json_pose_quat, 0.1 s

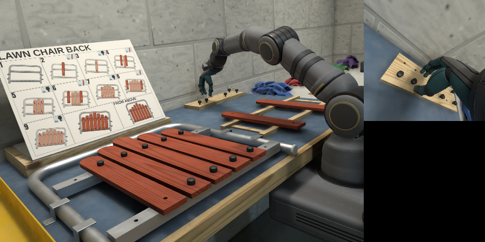R 675 -161 57, 3 -1 -100, 97 -25 3, 33, tips 13 16 104, 20 63 105, 5 62 106. Base. Camera -164 724 289, 73 -63 -27, -67 -73 -10
{"arm": {"position": [0.675, -0.161, 0.057], "rotation": [0.014, 0.790, 0.613, 0.010], "gripper": 0.033, "thumb": [0.013, 0.016, 0.104], "index": [0.020, 0.063, 0.105], "middle": [0.005, 0.062, 0.106]}, "base": [0.000, 0.000, 0.000]}

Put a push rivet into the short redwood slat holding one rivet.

{"arm": {"position": [0.675, -0.160, 0.055], "thumb": [0.013, 0.017, 0.105], "index": [0.020, 0.062, 0.105], "middle": [0.005, 0.060, 0.105]}}
